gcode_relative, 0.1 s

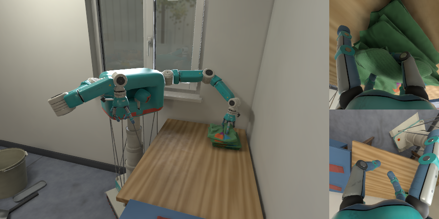R 350 -229 1119, 0 0 -100, -23 97 0, 26, tips 0 -20 123, 96 0 108, 0 20 123, -96 0 108. L 437 565 879, -5 -11 -99, 77 63 -11, 11, tips 0 15 122, 86 0 116, 0 -10 121, -83 0 119. Base. Camera 1249 -574 1560, -76 53 -38, 56 83 3

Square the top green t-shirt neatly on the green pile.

T1 G91 G1 X0.0 Y0.0 Z0.0 A0.0 B0.0 C0.0 S26.0
T2 G91 G1 X-0.3 Y-0.8 Z0.5 A0.0 B0.0 C0.0 S12.5
T2 M100 (middle) 0.0 -1.0 1.0
T2 M100 (ring) -1.7 0.0 -1.3
